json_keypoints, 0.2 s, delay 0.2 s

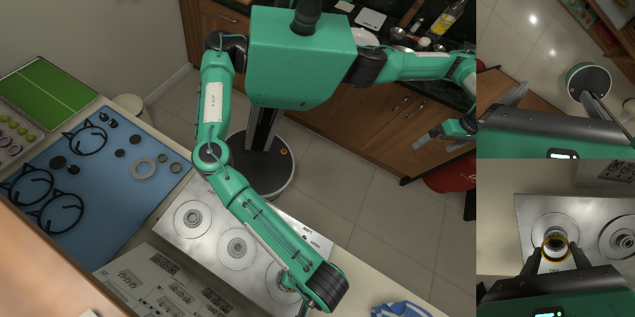R 743 20 134, 0 -2 -100, -28 -96 1, 59. L 312 505 245, 0 0 -100, 0 -100 0, 110. Base. Camera 726 -186 833, -46 4 -89, -6 100 7
{"right": {"points": [743.1, 22.2, 254.0, 754.3, 58.3, 133.5, 732.6, -17.6, 134.6]}, "left": {"points": [312.2, 505.0, 364.8, 312.0, 440.0, 244.8, 312.0, 570.0, 244.8]}, "base": [0.0, 0.0, 0.000]}

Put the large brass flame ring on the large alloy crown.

{"right": {"points": [743.6, 19.8, 230.2, 754.0, 52.1, 110.0, 734.3, -14.3, 110.4]}, "left": {"points": [312.5, 505.0, 364.6, 312.3, 440.0, 244.6, 312.3, 570.0, 244.6]}}
